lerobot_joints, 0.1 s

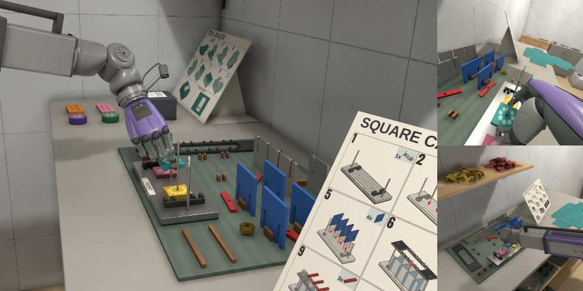R joints -9 78 110 -42 -73 126, 699 -21 882, 39 -2 -92, -12 -99 -3, 23, tips 16 14 122, 15 72 123, 7 33 75, -8 30 68, -17 31 61. Torso joints 690. Base. Camera 359 -900 1229, 43 84 -32, 90 -44 4
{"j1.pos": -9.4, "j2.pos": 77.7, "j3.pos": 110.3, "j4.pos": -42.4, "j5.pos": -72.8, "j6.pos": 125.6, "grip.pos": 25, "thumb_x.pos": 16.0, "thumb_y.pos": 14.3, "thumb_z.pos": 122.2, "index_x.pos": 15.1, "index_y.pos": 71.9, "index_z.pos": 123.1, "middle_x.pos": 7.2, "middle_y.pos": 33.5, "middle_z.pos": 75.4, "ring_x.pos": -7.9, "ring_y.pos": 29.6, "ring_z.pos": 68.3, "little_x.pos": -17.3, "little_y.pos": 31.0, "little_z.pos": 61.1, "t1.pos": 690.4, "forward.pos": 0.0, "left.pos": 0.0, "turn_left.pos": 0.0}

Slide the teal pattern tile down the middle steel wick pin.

{"j1.pos": -9.4, "j2.pos": 76.3, "j3.pos": 113.9, "j4.pos": -42.7, "j5.pos": -71.7, "j6.pos": 126.5, "grip.pos": 9, "thumb_x.pos": 16.2, "thumb_y.pos": 21.9, "thumb_z.pos": 121.2, "index_x.pos": 16.0, "index_y.pos": 63.2, "index_z.pos": 122.1, "middle_x.pos": 7.0, "middle_y.pos": 33.1, "middle_z.pos": 75.1, "ring_x.pos": -8.4, "ring_y.pos": 29.7, "ring_z.pos": 66.7, "little_x.pos": -16.3, "little_y.pos": 30.9, "little_z.pos": 61.6, "t1.pos": 690.5, "forward.pos": 0.1, "left.pos": 0.0, "turn_left.pos": 0.0}
